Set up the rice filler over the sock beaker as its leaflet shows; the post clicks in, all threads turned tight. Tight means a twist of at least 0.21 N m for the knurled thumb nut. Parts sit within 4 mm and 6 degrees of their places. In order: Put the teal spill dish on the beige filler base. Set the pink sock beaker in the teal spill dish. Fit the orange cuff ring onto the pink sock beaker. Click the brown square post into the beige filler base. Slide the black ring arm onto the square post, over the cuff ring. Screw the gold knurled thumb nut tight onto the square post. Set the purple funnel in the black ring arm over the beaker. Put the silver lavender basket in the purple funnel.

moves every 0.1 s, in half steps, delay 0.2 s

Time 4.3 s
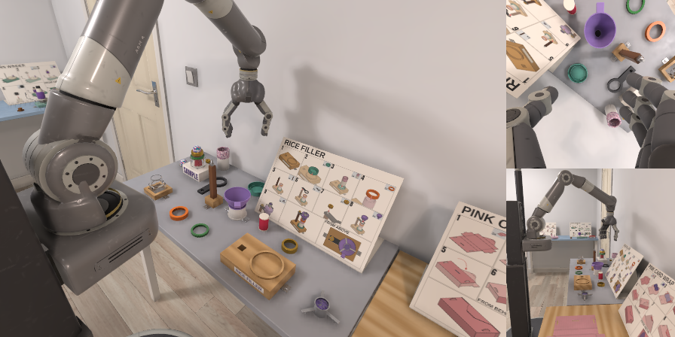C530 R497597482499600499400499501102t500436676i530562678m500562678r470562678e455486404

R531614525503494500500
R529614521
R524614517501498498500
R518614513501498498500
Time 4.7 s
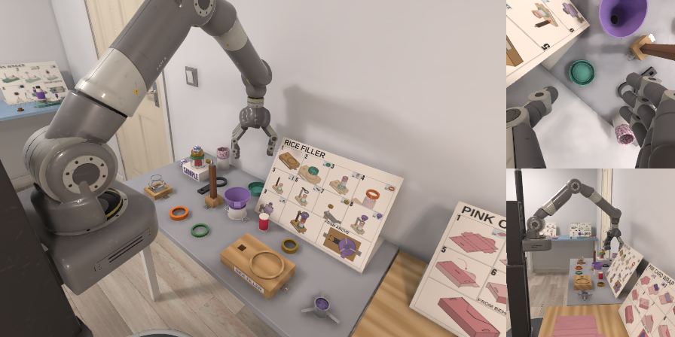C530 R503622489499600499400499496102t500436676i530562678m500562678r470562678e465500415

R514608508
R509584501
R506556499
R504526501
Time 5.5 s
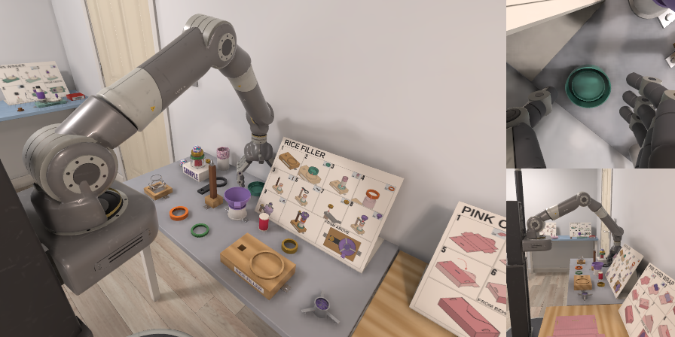C530 R508654493500600500400500495102t500436676i530562678m500562678r470562678e474520427

R500500514504516501500
R496498529507532500500
R494498533506534499500
R493500530506530499500
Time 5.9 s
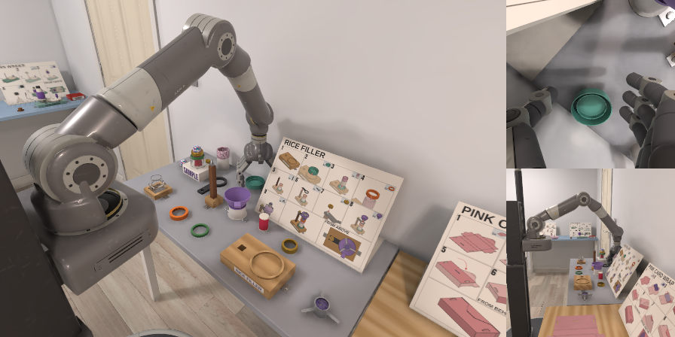C530 R508654494500600501400500499102t500436676i530562678m500562678r470562678e474520427

R497500518504518501500
hold
hold
hold
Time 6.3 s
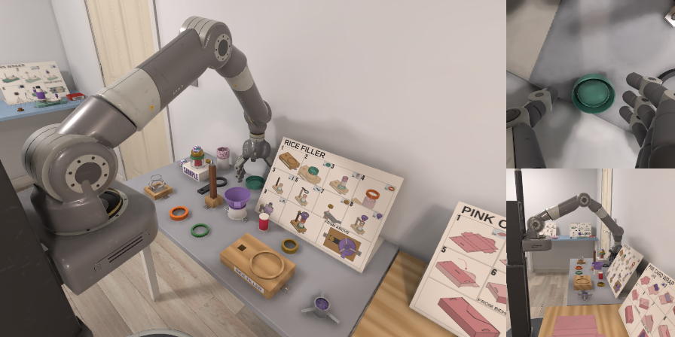C530 R507654500501600505402500521102t500436676i530562678m500562678r470562678e472521429

R496500512504500498500
R494500523507500497500
R493500524507498497500
R495500521506500499500
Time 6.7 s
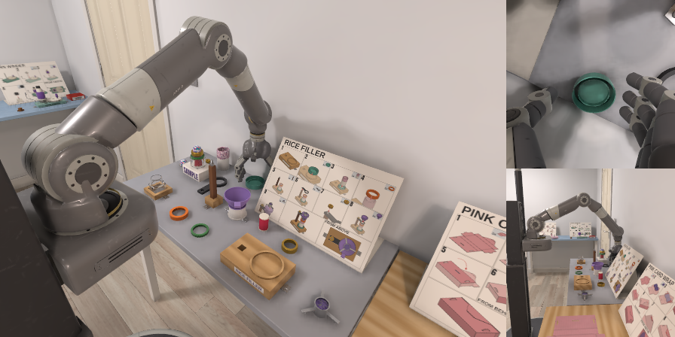C530 R506654501501600506402500521102t500436676i530562678m500562678r470562678e471521429

R498500513
hold
hold
hold
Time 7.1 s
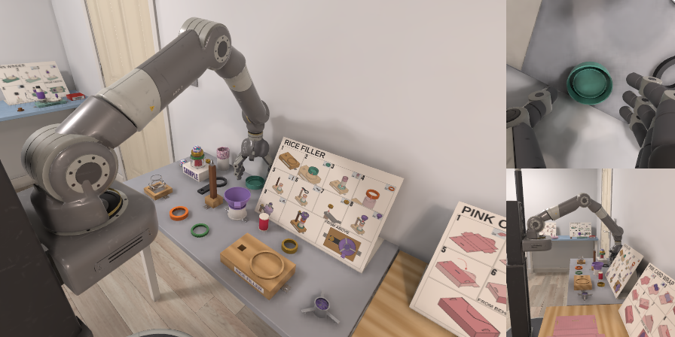C530 R505654505502599510402500521102t500436676i530562678m500562678r470562678e471522430

R500514500t500508500i500491500m500492500r500492500
R499530502t500511500i500488500m500488500r500488500
R499534502i500488500m500488500r500488500
R500528500t500507500i500495500m500495500r500495500
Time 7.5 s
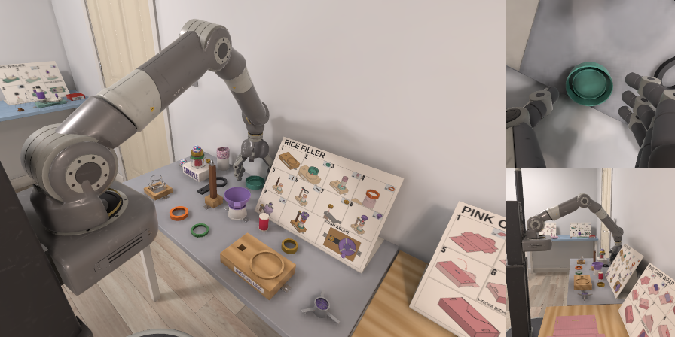C530 R505656505502599510402500521095t500440676i530558678m500558678r470558678e471523430

R501514498t500505500i500495500m500495500r500495500
Rt500494500i500499500m500499500r500499500
Rt500499500i500497500m500496500r500497500
Rt500506500i500495500m500493500r500495500
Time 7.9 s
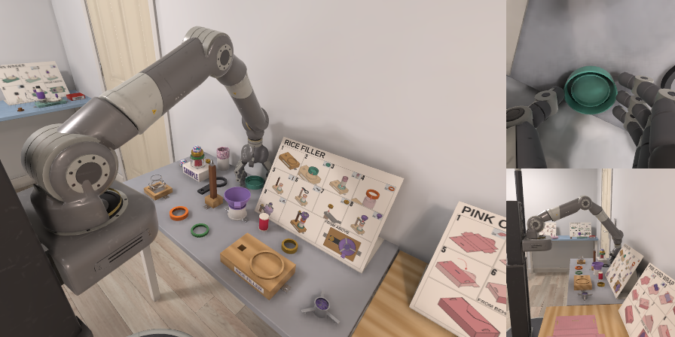C530 R505661505502599510402500521081t500447676i530549678m500551678r470549678e472526432

Rt500515499i500490499m500489499r500490499
hold
Rt500514498i500492499m500486499r500492499
Rt500515498i500493499m500483498r500494499
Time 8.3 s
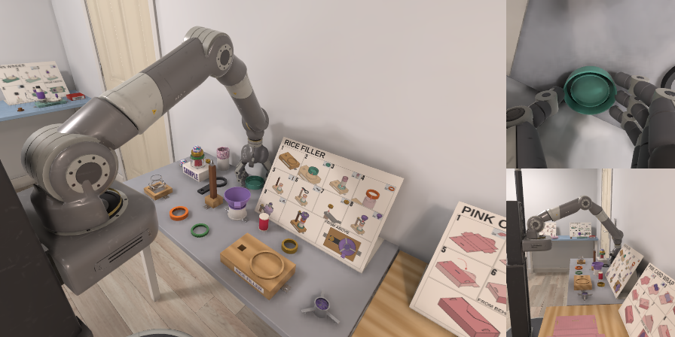C530 R505661505502599510402500521079t500447676i530542678m500549678r470542678e472526432

hold
Rr500495500
R500496500
R500476500
R498452499
R495420494e478442479
